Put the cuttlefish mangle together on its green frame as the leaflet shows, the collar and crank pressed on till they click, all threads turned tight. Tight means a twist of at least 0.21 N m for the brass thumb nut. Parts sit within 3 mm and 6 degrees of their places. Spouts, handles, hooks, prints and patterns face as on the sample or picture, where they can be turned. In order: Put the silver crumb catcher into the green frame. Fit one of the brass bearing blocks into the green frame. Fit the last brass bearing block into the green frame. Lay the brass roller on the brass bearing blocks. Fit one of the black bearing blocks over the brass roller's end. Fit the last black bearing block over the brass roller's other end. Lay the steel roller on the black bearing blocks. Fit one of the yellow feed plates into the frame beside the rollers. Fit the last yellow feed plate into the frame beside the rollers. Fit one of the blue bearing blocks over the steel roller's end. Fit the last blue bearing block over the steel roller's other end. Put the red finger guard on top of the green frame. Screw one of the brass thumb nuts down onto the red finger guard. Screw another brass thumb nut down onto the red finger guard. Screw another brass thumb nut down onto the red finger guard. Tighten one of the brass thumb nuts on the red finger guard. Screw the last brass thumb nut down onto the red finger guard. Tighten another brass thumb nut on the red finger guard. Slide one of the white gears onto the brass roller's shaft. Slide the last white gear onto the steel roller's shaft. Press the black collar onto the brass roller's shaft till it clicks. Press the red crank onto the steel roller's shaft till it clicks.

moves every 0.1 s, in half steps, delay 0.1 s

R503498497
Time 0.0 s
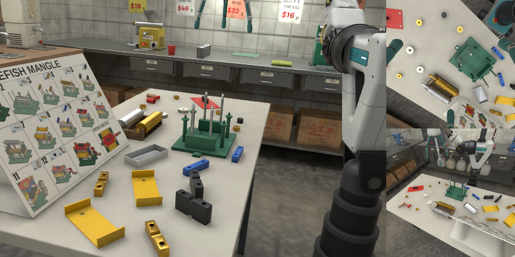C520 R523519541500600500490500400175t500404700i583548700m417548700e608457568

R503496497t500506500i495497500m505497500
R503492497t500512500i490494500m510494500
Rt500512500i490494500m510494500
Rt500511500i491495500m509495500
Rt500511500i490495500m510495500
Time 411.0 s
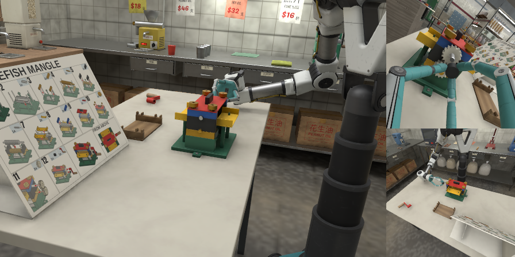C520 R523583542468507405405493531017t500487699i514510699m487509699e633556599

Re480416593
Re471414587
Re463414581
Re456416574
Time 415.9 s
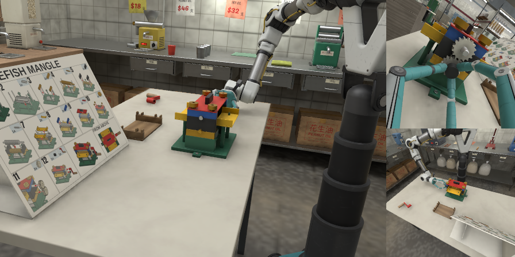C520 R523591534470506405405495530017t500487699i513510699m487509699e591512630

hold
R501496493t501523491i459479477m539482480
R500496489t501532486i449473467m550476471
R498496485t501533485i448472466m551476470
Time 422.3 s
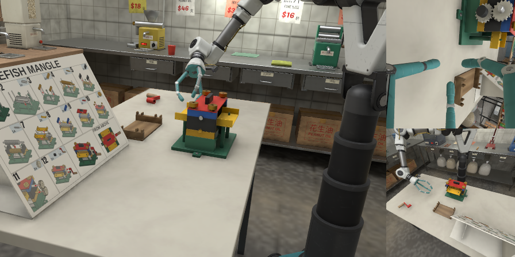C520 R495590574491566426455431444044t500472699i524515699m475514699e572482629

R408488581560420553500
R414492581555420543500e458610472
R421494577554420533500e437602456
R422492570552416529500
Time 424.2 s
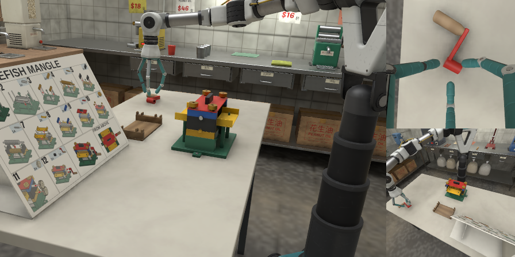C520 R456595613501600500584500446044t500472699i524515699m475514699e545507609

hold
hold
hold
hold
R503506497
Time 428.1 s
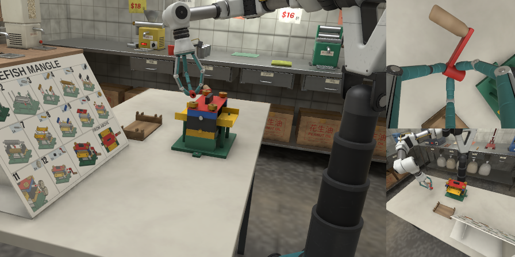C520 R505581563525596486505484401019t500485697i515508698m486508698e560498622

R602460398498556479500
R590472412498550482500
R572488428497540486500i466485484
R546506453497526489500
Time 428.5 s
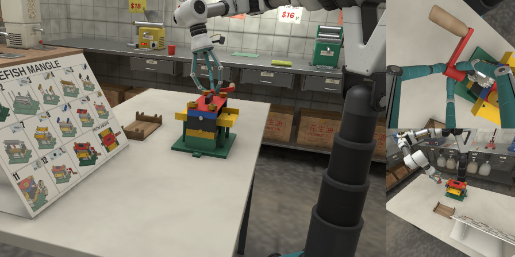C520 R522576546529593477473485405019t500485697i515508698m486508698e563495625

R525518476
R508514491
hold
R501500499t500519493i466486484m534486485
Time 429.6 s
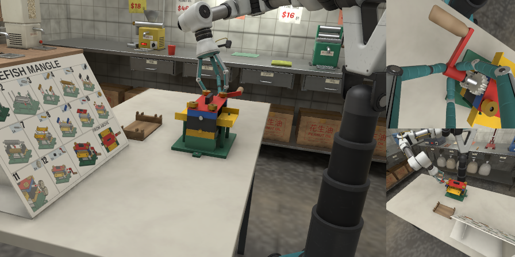C520 R525578543531592474468485407019t500486697i515508698m486508698e563496624

hold
hold
R498500493500502494500
R495502487498502490500t500518494i464486483m535486484
R492502482
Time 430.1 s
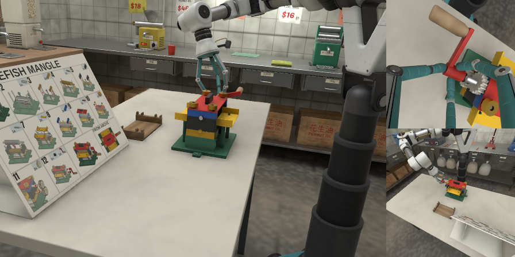C520 R524579543532591474467485407019t500486697i515508698m486508698e562498623

R495498482
R498496479
R498496479
R496498477
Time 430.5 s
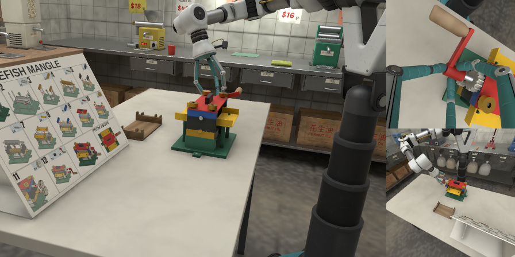C520 R523579540534590473466486407019t500486697i514509698m486509698e560502621

R496498477
R498496485t500516494i463486482
hold
hold
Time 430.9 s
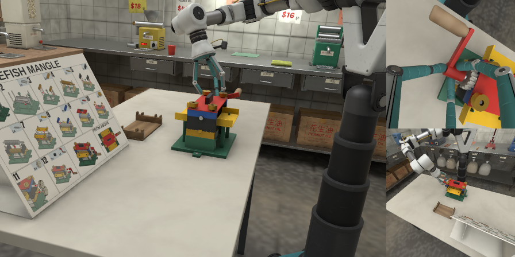C520 R522579536534590473466486407019t500486697i514509698m486509698e558504620

hold
hold
R501498493t500521492i458483478m542483479
R500498489t500527489i451479471m549478472
R498498485t500528488i449478470m550478471
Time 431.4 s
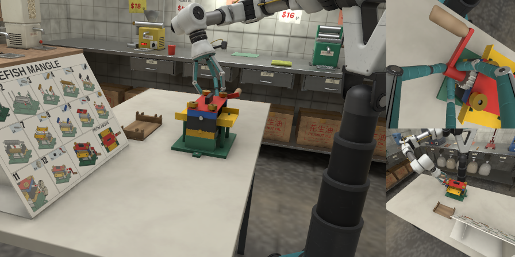C520 R522579536534590474466486407018t500486697i514508698m487508698e557504619

R496496480
R496496477i449479469m550478470
R496498475
hold
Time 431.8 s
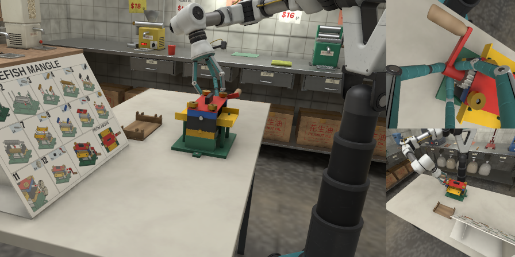C520 R521579535535590474466486407018t500483697i515505698m487505697e556506618

R498496479
Rt500537484i455478474m544478475
hold
R499498480497500500500
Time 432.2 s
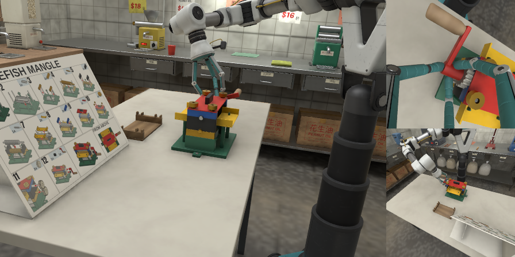C520 R521579534535590475466487407019t500481697i515503697m487503697e555507617

hold
R499498483
R502498489
R504496496
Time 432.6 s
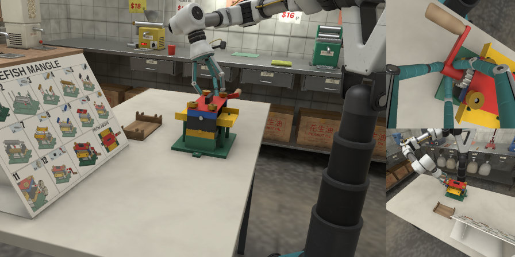C520 R521579534535590475466487407019t500481697i515503697m487503697e555507617

R506496503
R507498507
R506498505t500536484i455478473m544478473
Rt500534485i454476473m545476473
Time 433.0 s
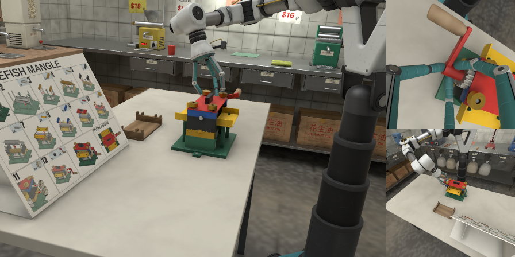C520 R522579535535590474466486407018t500484697i514505698m487505698e557505619

hold
hold
hold
R503498497t500525490i464480481m535481481
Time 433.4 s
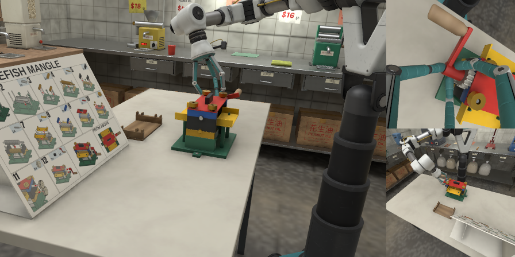C520 R522579535535590473466485407018t500484697i514505698m487505698e557505619

R501498493t500509497i487493495m513493495
R500498492t500499500i500501500m500500501
Ri501501500m499501500
Rt500499500i501501500m499501500
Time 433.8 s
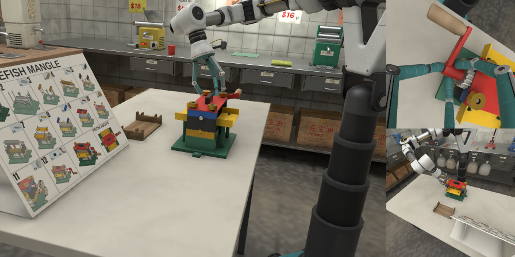C520 R522579535535590473466486407023t500481697i517506698m485506699e557505619

Ri501501500m499501500
Rt500495500i505505500m494505500
R501496496t500486501i512510500m486511500
R500488500t500479502i513510501m485511501
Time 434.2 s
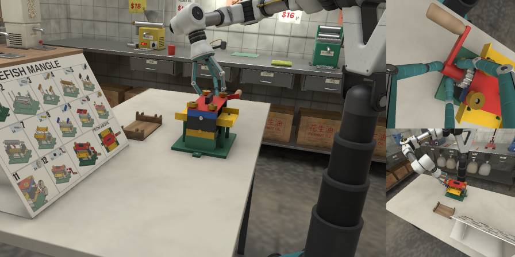C520 R521579535535590473466486407038t500474698i523511699m478511698e556506619

R496474504t500488502m491507501
R489454512501500501500t500498501i503503501
R485436516504498504500
R496418519513494518500t500502500
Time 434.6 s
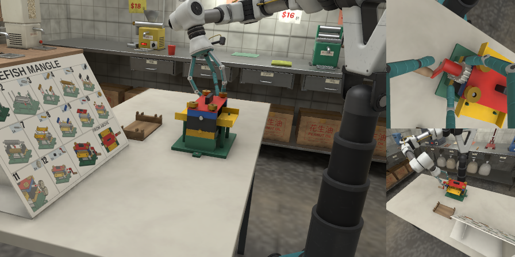C520 R519572536534590474466486407060t500463700i531518700m469518699e556503619

R516408518522490532500
R535404516530486544500
R546412512532484548500
R539432508528486540500
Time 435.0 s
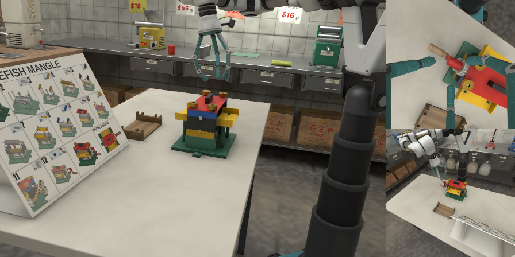C520 R522557541513599491476494403060t500463700i531518700m469518699e559495622

R527454506521490528500
R514476502
R506490500503498506500
hold
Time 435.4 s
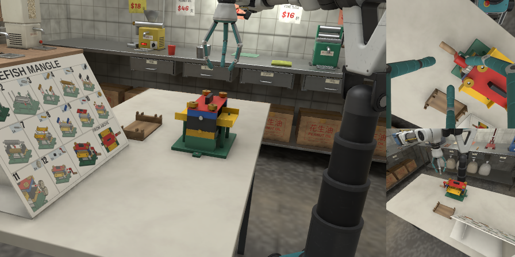C520 R524551542500600500481500402060t500463700i531518700m469518699e559493622

R503498500500500500500
hold
hold
R503498497
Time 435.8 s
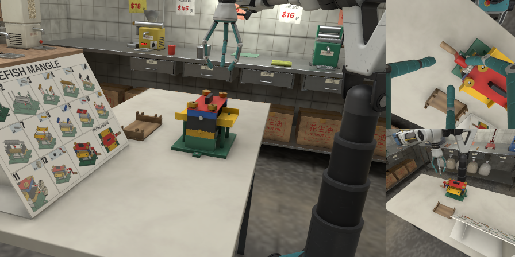C520 R524551543500600500481500402060t500463700i531518700m469518699e559493622

hold
hold
hold
hold
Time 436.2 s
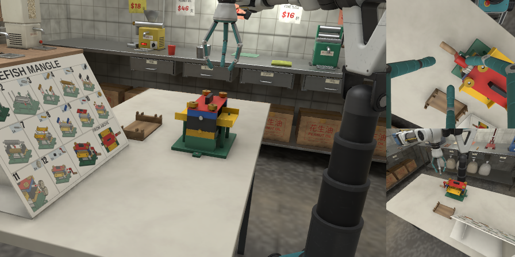C520 R524551543500600500481500402060t500463700i531518700m469518699e559493622

hold
hold
hold
hold
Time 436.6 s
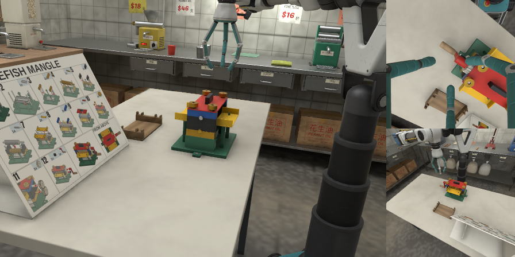C520 R524551543500600500481500402060t500463700i531518700m469518699e559493622

done
